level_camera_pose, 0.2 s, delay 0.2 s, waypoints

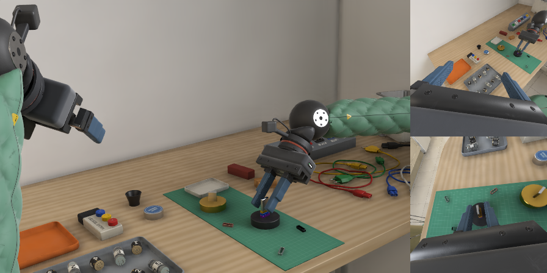R 97 420 909, -54 68 -49, -67 0 74, 26. L -209 157 636, 4 53 85, 93 29 -22, 110. Camera 467, -2 29 96, 100 5 0
R524605477446568451433500574026 L448539409504553585593529478110

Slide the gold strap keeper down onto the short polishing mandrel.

R524606477446568451433500574026
